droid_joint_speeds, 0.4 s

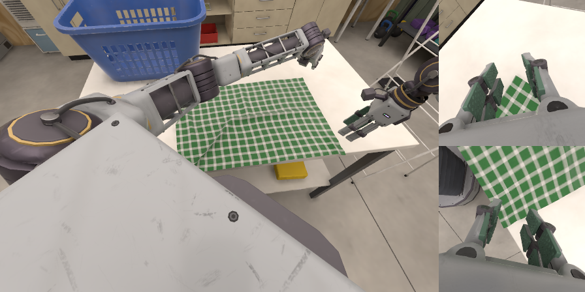R joints 78 34 -78 86 -91 84 -39, 625 -85 118, -1 23 -97, 100 0 -1, 45. L joints 68 18 -59 53 34 -53 36, 906 172 118, 74 -1 -67, -1 -100 1, 45. Torso joints 322. Camera 83 42 572, 42 33 -85, 61 -79 0

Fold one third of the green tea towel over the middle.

[0.02, 0.00, 0.01, 0.00, 0.01, 0.02, 0.00, 0.60, 0.01, 0.01, 0.00, 0.02, 0.01, -0.02, 0.00, 0.60, -0.084]
